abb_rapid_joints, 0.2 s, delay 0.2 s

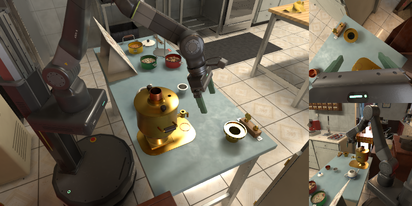R joints -3 38 82 -13 39 30, 665 -62 227, 37 -12 -92, -30 -95 1, 110. Torso joints 435. Camera 567 -629 722, -14 72 -68, 99 15 -4
MoveAbsJ [-3.2,37.9,82.5,-13.3,38.7,29.5], vmax, fine, tool0;
g_MoveTo 109.7;
Set_torso [434.9];

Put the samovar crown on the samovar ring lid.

MoveAbsJ [-3.0,50.1,71.9,-9.8,34.9,20.4], vmax, fine, tool0;
